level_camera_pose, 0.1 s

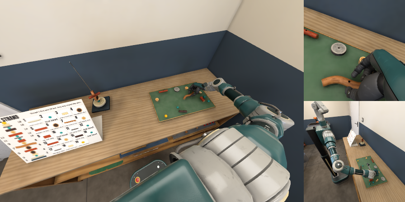R 314 643 526, -36 93 -11, -28 0 96, 11, tips 15 28 124, 15 65 125, 6 43 74, -10 40 66, -21 39 59. Base. Head -28 55. Camera 687, 0 82 57, 100 0 0
R579661382464593489472500596011t500500500i500500500m500500500r500500500l500500500 B500500500 E500500

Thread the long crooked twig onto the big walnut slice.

R578662382464593490473500596012t499500499m500500501r500500501
